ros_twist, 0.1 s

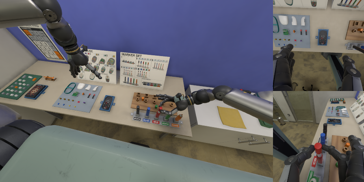R 400 -89 179, -27 84 -48, 95 30 0, 16, tips 0 -18 145, 23 83 142, 0 15 146, -23 83 142. L 447 377 329, 0 0 -100, 0 -100 0, 126, tips 0 76 145, 23 -74 147, 0 -74 147, -23 -74 147. Base. Camera 126 16 707, 57 12 -81, 21 -98 0

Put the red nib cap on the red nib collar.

right_twist: {linear: {x: -0.004, y: 0.000, z: -0.018}, angular: {x: 0.00, y: 0.00, z: 0.00}}
right_gripper: {position: 0.000}
right_thumb: {thumb_x: 0.000, thumb_y: 0.000, thumb_z: 0.000}
right_index: {index_x: 0.000, index_y: 0.000, index_z: 0.000}
right_middle: {middle_x: 0.000, middle_y: 0.000, middle_z: 0.000}
right_ring: {ring_x: 0.000, ring_y: 0.000, ring_z: 0.000}
left_twist: {linear: {x: 0.000, y: 0.000, z: 0.000}, angular: {x: 0.00, y: 0.00, z: 0.00}}
left_gripper: {position: 0.126}
left_thumb: {thumb_x: 0.000, thumb_y: 0.000, thumb_z: 0.000}
left_index: {index_x: 0.000, index_y: 0.000, index_z: 0.000}
left_middle: {middle_x: 0.000, middle_y: 0.000, middle_z: 0.000}
left_ring: {ring_x: 0.000, ring_y: 0.000, ring_z: 0.000}
cmd_vel: {linear: {x: 0.000, y: 0.000}, angular: {z: 0.00}}
